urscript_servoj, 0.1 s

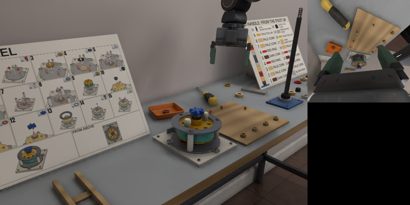R joints 5 32 89 14 68 -129, 540 -4 914, -11 23 -97, -89 -46 -1, 94. Torso joints 425. Base. Camera 57 778 1119, 68 -63 -36, -68 -73 -1
servoj([0.0955, 0.5560, 1.5501, 0.2432, 1.1834, -2.2555])
rq_move(0)
set_torso([0.425])
set_base([0.000, 0.000, 0.0000])

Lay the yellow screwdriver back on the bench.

halt
